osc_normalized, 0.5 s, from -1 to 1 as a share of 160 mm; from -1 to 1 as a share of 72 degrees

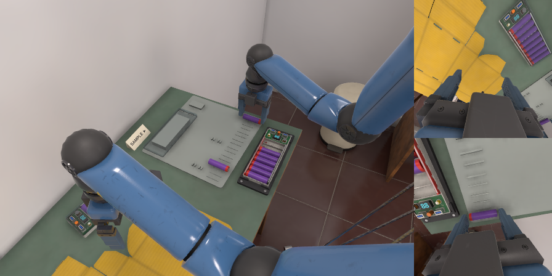R 419 -416 32, 1 0 -100, 99 -16 1, 70. L 571 110 148, 0 0 -100, 33 -94 0, 94. Camera 286 310 717, 26 -62 -74, -93 -35 -3

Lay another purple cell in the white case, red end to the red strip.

[0.002, -0.002, -0.003, 0.001, 0.007, 0.000, -0.23, 0.000, 0.000, 0.000, 0.000, 0.000, 0.000, -1.00]
